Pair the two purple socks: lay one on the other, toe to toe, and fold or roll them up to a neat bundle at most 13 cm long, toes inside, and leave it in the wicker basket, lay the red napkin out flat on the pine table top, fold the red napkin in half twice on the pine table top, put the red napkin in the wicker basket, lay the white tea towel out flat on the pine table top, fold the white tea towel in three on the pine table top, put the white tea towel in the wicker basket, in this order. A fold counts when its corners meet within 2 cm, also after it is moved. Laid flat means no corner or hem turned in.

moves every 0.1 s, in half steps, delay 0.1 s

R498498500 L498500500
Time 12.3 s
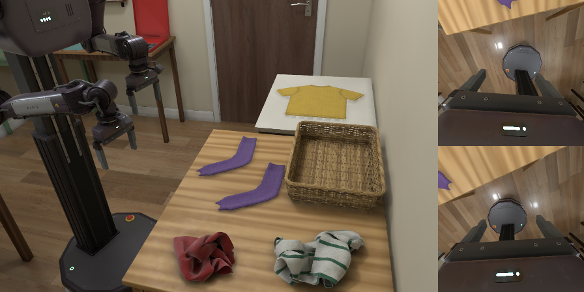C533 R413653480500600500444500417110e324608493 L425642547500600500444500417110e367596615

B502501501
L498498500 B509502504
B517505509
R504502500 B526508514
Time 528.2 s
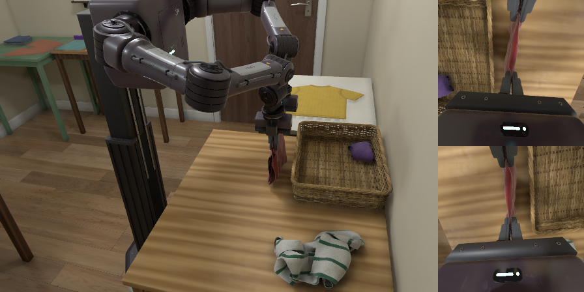C533 R536666498504599512595500470003e488579434 L544665525496599487405500530003e537569602

hold
hold
hold
hold
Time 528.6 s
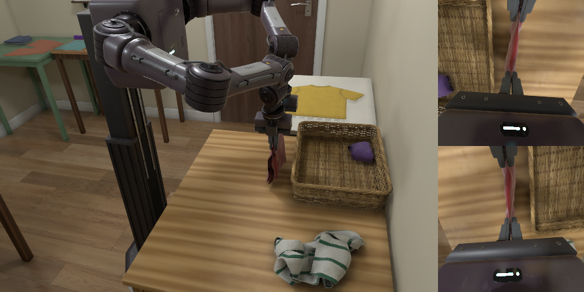C533 R536666498504599512595500470003e488579434 L544665525496599487405500530003e537569602

hold
hold
hold
hold
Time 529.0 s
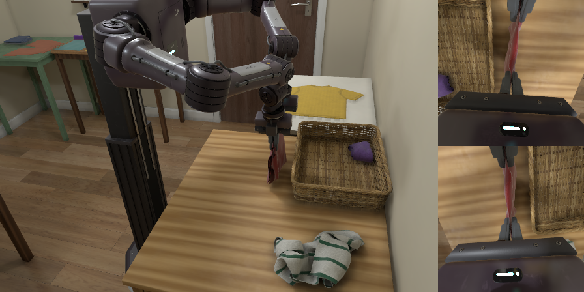C533 R536666498504599512595500470003e488579434 L544665525496599487405500530003e537569602

hold
hold
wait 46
R492506503 L492506501
R484514504500502498500 L484514504
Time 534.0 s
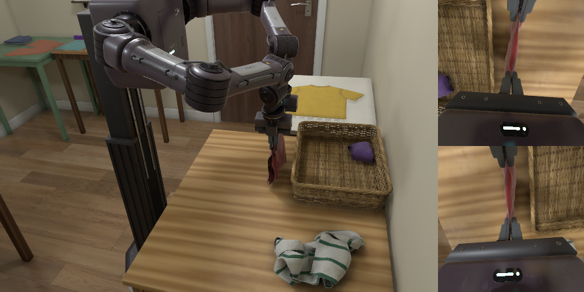C533 R536666498504599512595500470003e488579434 L544666525496599487405500530003e537569602

R477516507 L477516507
R471514509 L471516509500500498500
R463514510 L463514510
R461512510500500498500 L461510512500500498500
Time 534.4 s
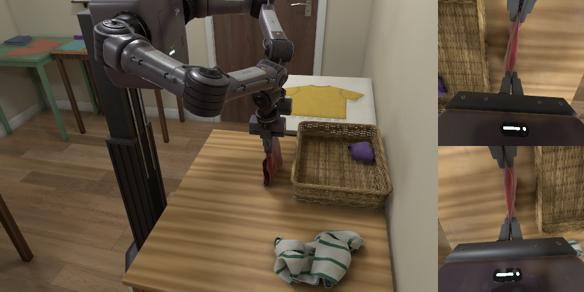C533 R530669500505599512595499469003e487581434 L539670526497599487405501530003e536572603

R459510512 L461510512500500498500
R459512512500500498500e496504496 L459512512500500498500
R457516513500500496500 L457516513500500496500
R457520513498500496500 L457520513498500496500
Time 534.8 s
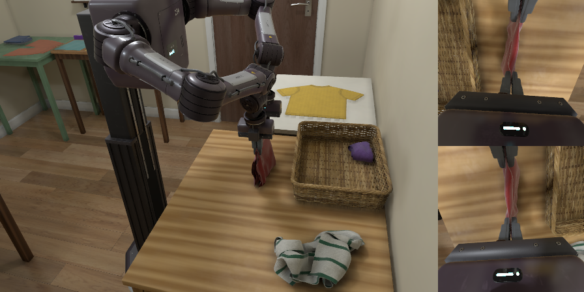C533 R522672503506599512595498470003e485583432 L531672529498599487405502530003e535574606

R455526513497500494500 L453528515497500494500
R453532515497500492500 L453534515497502492500
R451542515497500490500 L451542515497502492500
R453548515497500488500 L453548513497500490500e492530501
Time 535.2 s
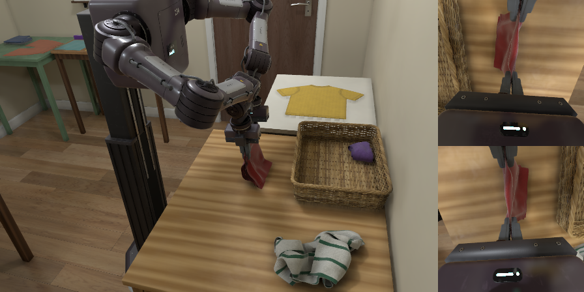C533 R512679506511599510595492470003e483587432 L521679532503599485405507530003e534578608

R453552513497500488500 L455550513497500488500e494528497
R455552513497502488500 L455550513497500488500
R455548513499502488500 L455548515497500488500
R457542513499500490500 L457544515497500488500
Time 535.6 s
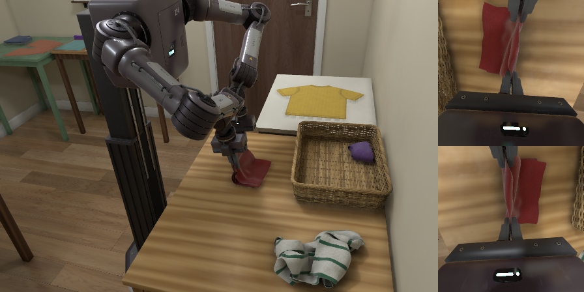C533 R502691509519598507594484469003e480595433 L511691535511598483406516529003e532585609

R461536512497500492500 L459538512497500490500
R465532510497500492500e497518512 L463532510497500492500
R469528507497500494500 L471526509497500494500
R475522507500500496500 L477522507e490518503
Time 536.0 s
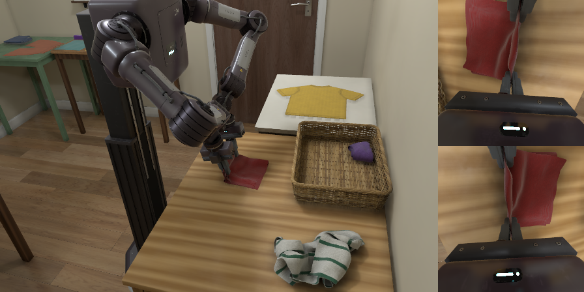C533 R494699511525597505593477470003e478601435 L503699538518597481407523529003e529592609

R483514506500500496500 L485514506500500498500e487518511
R490508503 L488508503500500498500e489514511
R494506501
hold
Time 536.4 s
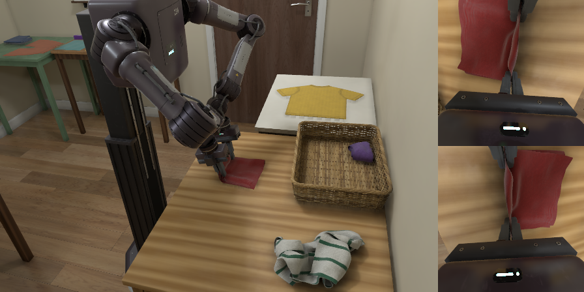C533 R491702513528596505592475470003e478603437 L499702539519596480407524529003e526596610

R500502498
hold
hold
R500502498500500500521 L498500500500500498521
hold
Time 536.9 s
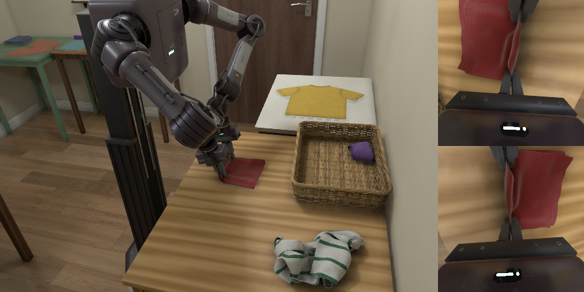C533 R491702513528596505592475470004e478603437 L500702539519596480407524529003e526596610

hold
hold
hold
L498498500
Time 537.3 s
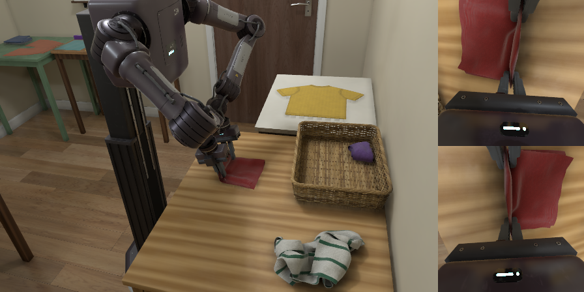C533 R491702512528596505592475470011e478603437 L500702539520596480407525529016e526596610

hold
hold
hold
hold
L494482503
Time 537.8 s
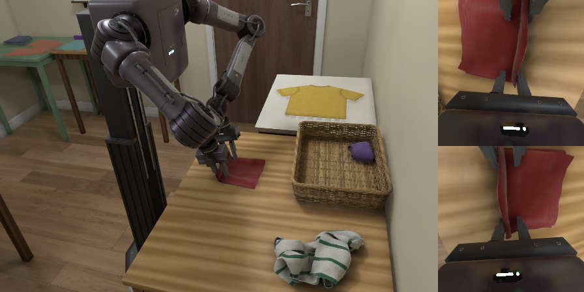C533 R491702512527596505592475470025e478603437 L500702539520596480407525529024e526596610

L493462507500500500503
L497452506500500502500
L504454502501500506513
L527466487503500512500
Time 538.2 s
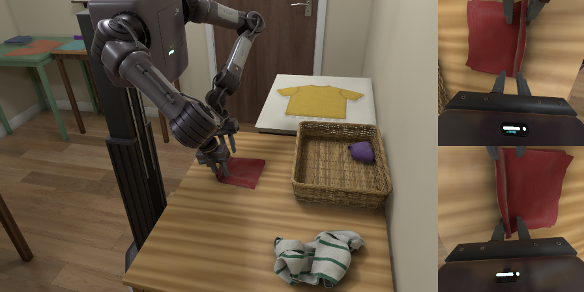C533 R491702512527596505592475470025e478603437 L499694540518596480407524529024e526594614

L549480473506500517522e518482478
L563496467508500519500e524482463
L567510465508500519504
L563522467506500517500
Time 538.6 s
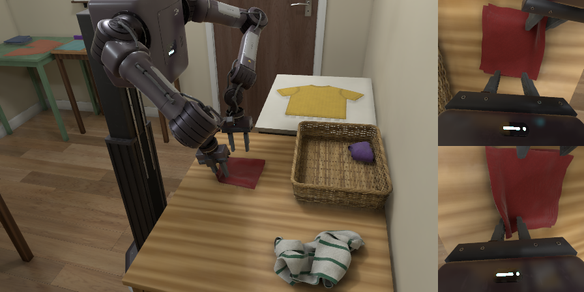C533 R491702512527596505592475470025e478603437 L511691534506599484405510530050e529590611

L554528474503500514500
L537532490503500508500
L522532502500500504500
L511528511
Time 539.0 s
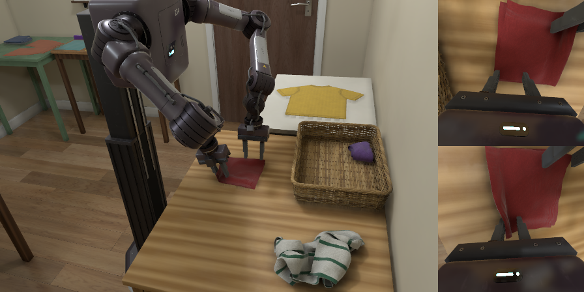C533 R491702512527596505592475470025e478603437 L521698530496599487405500530050e531592604

L506522515500500500500
L501518514
L501516510
L501510506
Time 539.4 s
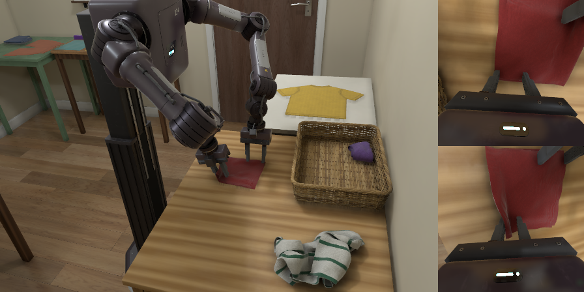C533 R491702512527596505592475470025e478603437 L523703533496599487405500530050e530593605

L498506502
hold
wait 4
L498498500
L498486502
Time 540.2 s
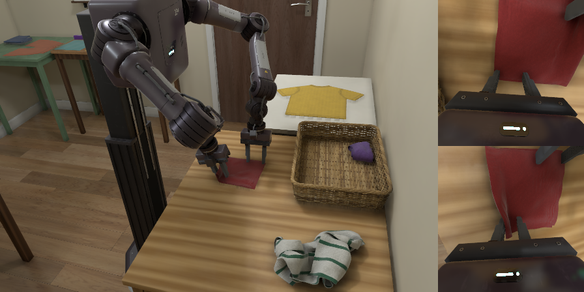C533 R491702512527596505592475470025e478603437 L523704533496599487405500530050e530594605

L496472502500500500497e506482503
L488458503500500498496
L479452506499500494500
L461454510497500490500
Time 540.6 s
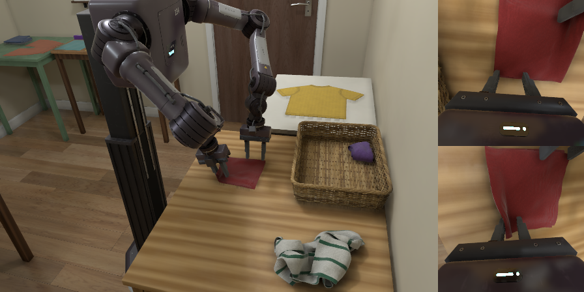C533 R491702512527596505592475470025e478603437 L522698534496599487405500530050e530591607

L445460516497500488497
L434472519494500485500
L430484520494500483500
L432496519494500483500e487514513
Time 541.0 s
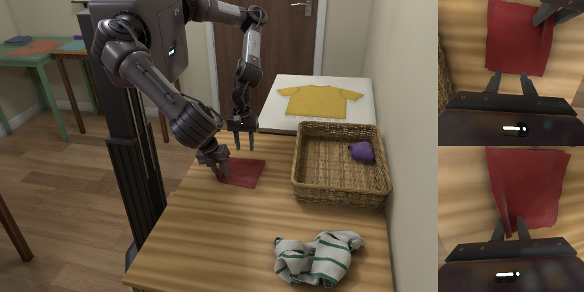C533 R491702512527596505592475470025e478603437 L511690537506599484405510530043e528589613

L437504517494500483500e489516509
L453506513497500486500
L469504509499500492497
L484502504
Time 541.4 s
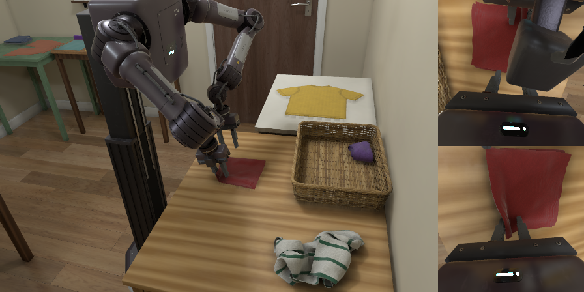C533 R491702512527596505592475470025e478603437 L498690541518596481407523529043e526593616

hold
hold
hold
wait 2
L494512501
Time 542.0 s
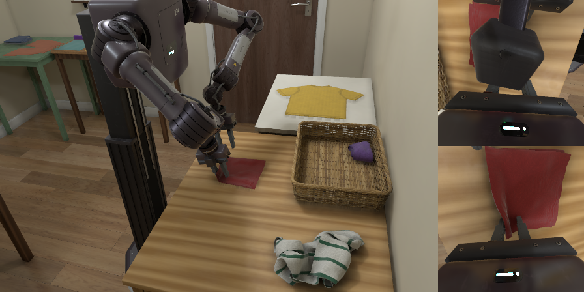C533 R491702512527596505592475470025e478603437 L497690541519596480407524529040e525594616

L488526499
L490532497
L493534495
L497532494
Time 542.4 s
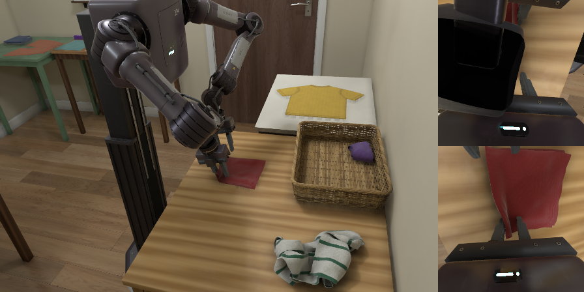C533 R491702512527596505592475470025e478603437 L495695541519596481407524529040e525596614

L500528496
L502518496498500498500
L502510498
L506504497
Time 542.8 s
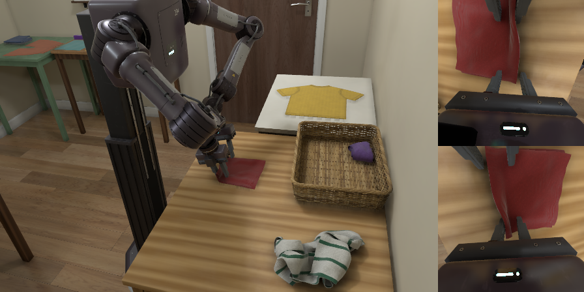C533 R491702512527596505592475470025e478603437 L495701540519596480407525529040e525598612

L510500497
L512494497
L512490497e506490497
L512488497
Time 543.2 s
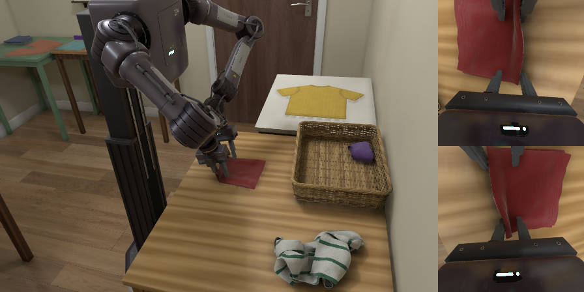C533 R491702512527596505592475470025e478603437 L498702539520596480408525529040e525597612

L512488497
L512490497
L510494497
L508502497
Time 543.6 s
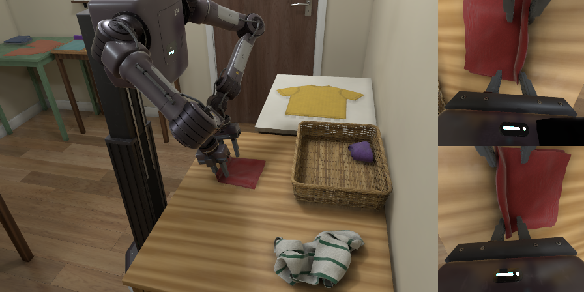C533 R491702512527596505592475470025e478603437 L501699539520596480407525529040e526596612

L506506495
L504506496
L502506498500500500490
L496504500
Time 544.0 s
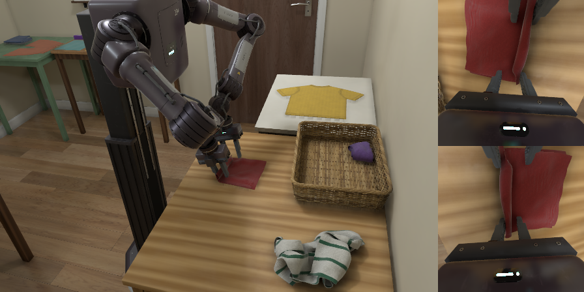C533 R491702512527596505592475470025e478603437 L502700538520596480407525529040e526596612

L492502503500500500480
L492502503
L492502503500500500487
L492502503
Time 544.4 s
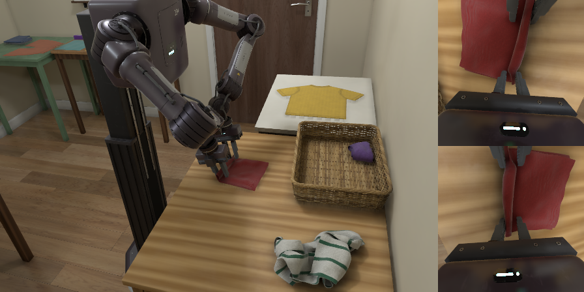C533 R491702512527596505592475470025e478603437 L502701538519596480407525529020e526596611

L492502503500500500495
L492502501502500500495
L492500501
L494500501
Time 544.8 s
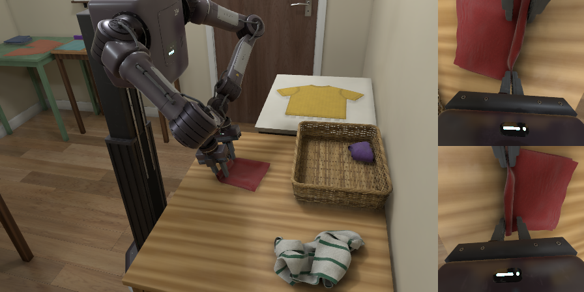C533 R491702512527596505592475470025e478603437 L500702539519596480407524529003e526597611

hold
L498500500498500500490
R498498500500500500476
L498498500
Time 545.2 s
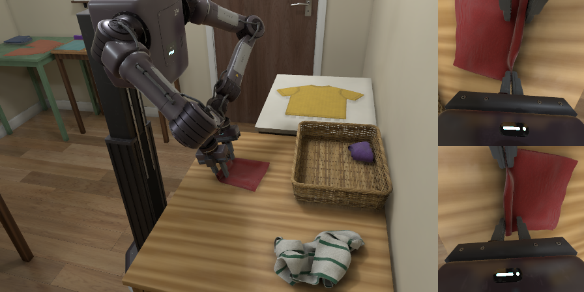C533 R491702512527596505592475470025e478603437 L500702539519596480407524529003e526597611

hold
hold
hold
hold
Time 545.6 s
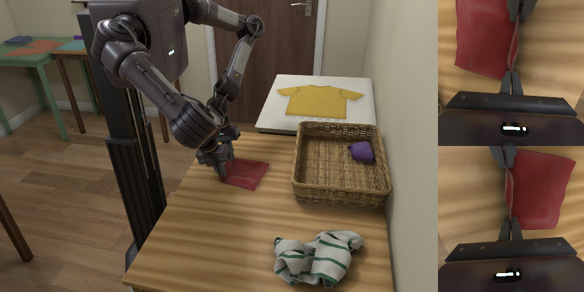C533 R491702512527596505592475470004e478603437 L500702539519596480407524529003e526597612

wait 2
R506478497500500502500 L508476499502500502500
R516454496503500506500 L516450496503500506500
R523440493503500508500e507474487 L523432493503500508500e511470509
R529432491501500510500 L529424491503500508500e516462502
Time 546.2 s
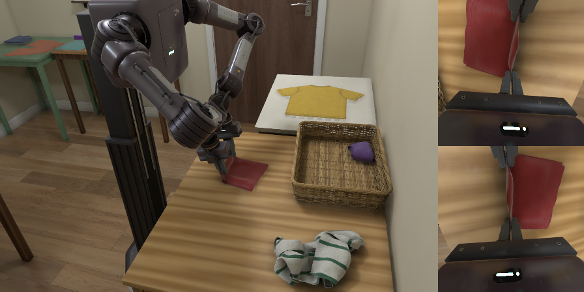C533 R493697512525597506593477470003e477602435 L502697538517597480407522529003e526595614

R533430490501500510500 L533422490505500510500e518460498
R537430490503500510500 L537424490505500510500e518460496
R539430490503500508500 L539424490503500508500e515456494
R539430490503500508500 L539424488503500508500e515454494
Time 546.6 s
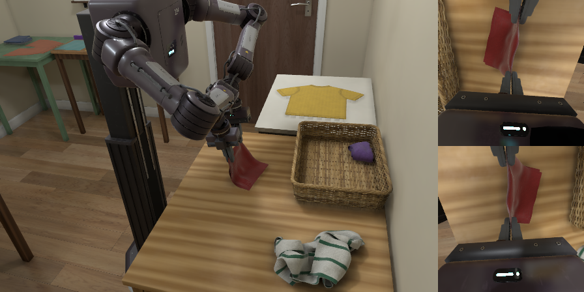C533 R500682510518598508594485470003e480594433 L509680536510598483406515529003e529586614

R541432488503500508500e519446494 L539426488503500508500e513456495
R543432487503500508500e528422497 L543428487503500508500e509458493
R545430487501500508500e526412501 L545428485503500508500e513454493
R547432487501500508500e521414504 L547430485503500508500e515438486
